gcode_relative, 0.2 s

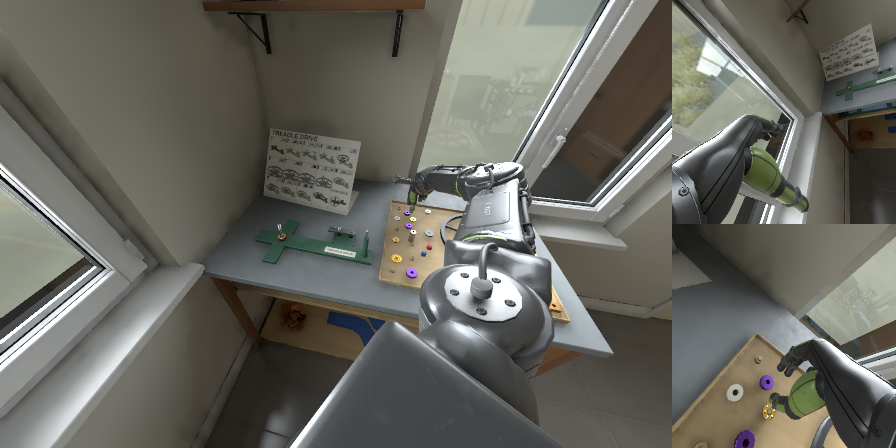R 336 -811 57, -1 -2 -100, 50 -87 1, 33, tips 15 23 124, 23 71 125, 6 70 125, -10 40 66, -22 39 60. L 205 269 500, 24 -11 -97, -86 43 -26, 96, tips 15 12 123, 21 -106 124, 4 -106 125, -13 -107 122, -28 -104 102. Base. Head -48 42. Camera 76 -64 617, 50 -55 -67, -74 -67 0

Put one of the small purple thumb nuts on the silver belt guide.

T1 G91 G1 X6.9 Y2.9 Z-13.0 A0.2 B0.5 C-0.3 S32.9
T2 G91 G1 X-0.5 Y0.1 Z0.1
